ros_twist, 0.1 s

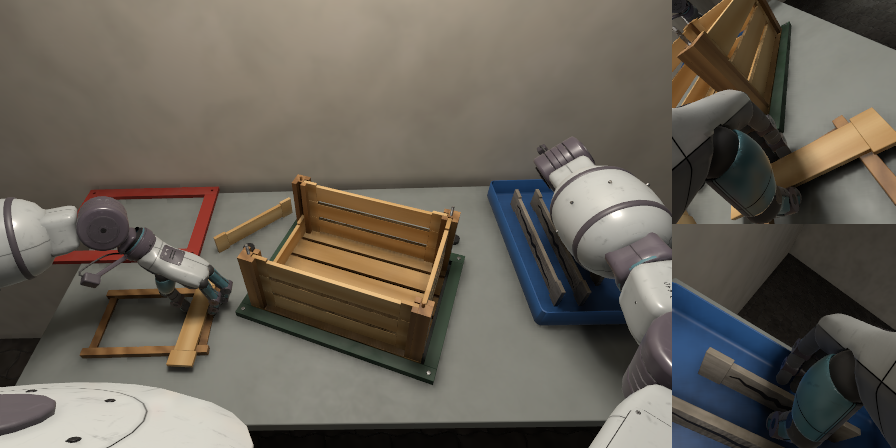R 998 -439 42, 1 -3 -100, 32 -95 3, 36, tips 21 29 153, 30 86 154, 6 86 155. L 556 299 26, 0 0 -100, -35 94 0, 40, tips 21 -30 153, 29 -87 155, 5 -94 154. Base. Camera 191 -175 764, 65 28 -71, 36 -93 -3

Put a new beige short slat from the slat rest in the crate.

right_twist: {linear: {x: 0.000, y: 0.000, z: 0.000}, angular: {x: 0.00, y: 0.00, z: 0.00}}
right_gripper: {position: 0.037}
right_thumb: {thumb_x: 0.000, thumb_y: 0.000, thumb_z: 0.000}
right_index: {index_x: 0.000, index_y: 0.000, index_z: 0.000}
right_middle: {middle_x: 0.000, middle_y: 0.000, middle_z: 0.000}
left_twist: {linear: {x: -0.002, y: 0.000, z: 0.027}, angular: {x: 0.00, y: 0.00, z: 0.00}}
left_gripper: {position: 0.021}
left_thumb: {thumb_x: 0.010, thumb_y: -0.019, thumb_z: -0.014}
left_index: {index_x: 0.000, index_y: 0.014, index_z: -0.004}
left_middle: {middle_x: 0.000, middle_y: 0.000, middle_z: 0.000}
cmd_vel: {linear: {x: 0.000, y: 0.000}, angular: {z: 0.00}}
